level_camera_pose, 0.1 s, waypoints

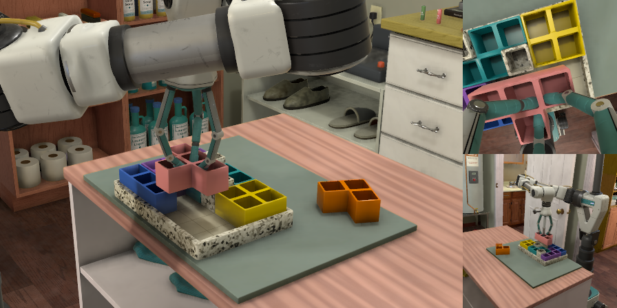R -63 481 1090, 0 100 0, -17 0 -99, 7, tips 0 -5 198, 11 5 199, -11 5 200. Camera 605, 0 39 92, 100 0 0
R484620523500600500483500401007t500500500i500500500m500500500

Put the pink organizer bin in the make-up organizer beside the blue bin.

R484623523498600502483501401031t500521491i468483483m532482483
